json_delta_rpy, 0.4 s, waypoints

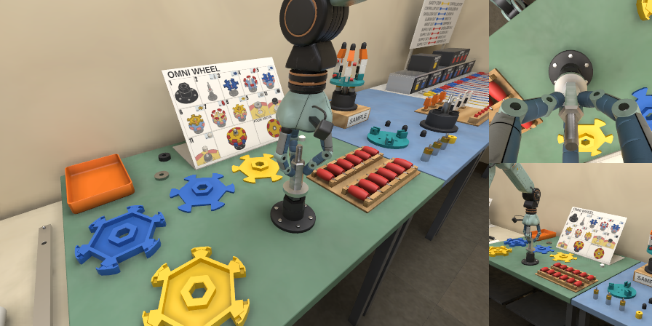R 432 8 132, 0 -1 -100, 94 34 0, 19, tips 0 -17 146, 15 9 146, -15 9 146. Base. Camera 225 355 376, 62 -60 -51, -71 -71 -2

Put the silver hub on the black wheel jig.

{"arm": {"position": {"x": 0.1, "y": 0.0, "z": -17.7}, "rotation": {"roll": 0.0, "pitch": -0.1, "yaw": 0.0}, "grip": 0.03, "thumb": {"thumb_x": 0.0, "thumb_y": 11.3, "thumb_z": -5.7}, "index": {"index_x": -15.8, "index_y": -8.3, "index_z": -8.2}, "middle": {"middle_x": 15.7, "middle_y": -9.2, "middle_z": -8.9}}}
